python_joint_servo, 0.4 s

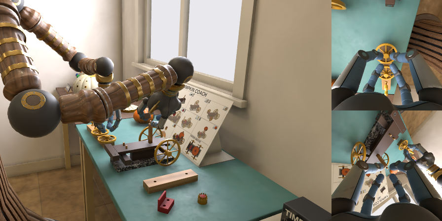R joints 82 50 -84 105 93 -91 -65, 564 -303 217, -3 68 -73, 8 73 68, 31, tips 0 -25 178, 25 0 179, 0 25 179, -25 0 179. L joints 33 50 -103 117 48 -98 139, 443 -26 91, 0 0 -100, -61 -79 0, 33, tips 0 26 178, 26 0 179, 0 -26 179, -26 0 179. Torso joints 463. Base. Camera 196 -1237 546, 39 87 -29, 91 -40 3
right.servo_j([1.428, 0.864, -1.472, 1.828, 1.618, -1.593, -1.129])
right.gripper.move(0.031)
right.move_thumb(0.000, -0.025, 0.178)
right.move_index(0.025, 0.000, 0.179)
right.move_middle(0.000, 0.025, 0.179)
right.move_ring(-0.025, 0.000, 0.179)
left.servo_j([0.569, 0.865, -1.801, 2.050, 0.843, -1.711, 2.427])
left.gripper.move(0.033)
left.move_thumb(0.000, 0.026, 0.178)
left.move_index(0.026, 0.000, 0.179)
left.move_middle(0.000, -0.026, 0.179)
left.move_ring(-0.026, 0.000, 0.179)
torso.move(0.463)
base.move(0.000, 0.000, 0.000)

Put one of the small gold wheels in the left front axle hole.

right.servo_j([1.474, 0.811, -1.500, 1.956, 1.596, -1.605, -1.647])
right.gripper.move(0.030)
right.move_thumb(0.000, -0.026, 0.178)
left.move_index(0.027, 0.000, 0.179)
